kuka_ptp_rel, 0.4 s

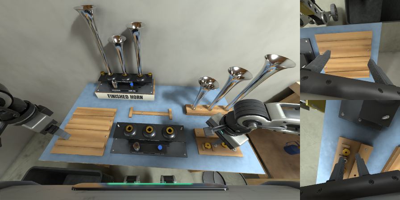R joints 80 77 -112 140 -116 72 -49, 252 -264 79, 0 0 -100, 89 45 0, 29. L joints 122 102 -133 135 -103 87 -164, 261 366 138, 0 0 -100, 34 94 0, 98. Torso joints 459. Base. Head 0 52. Camera 115 0 518, 62 0 -78, 0 -100 0

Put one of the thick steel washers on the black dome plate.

R: PTP_REL {A1 -2.38, A2 9.03, A3 -0.33, A4 -3.45, A5 -0.19, A6 -4.66, A7 0.62}
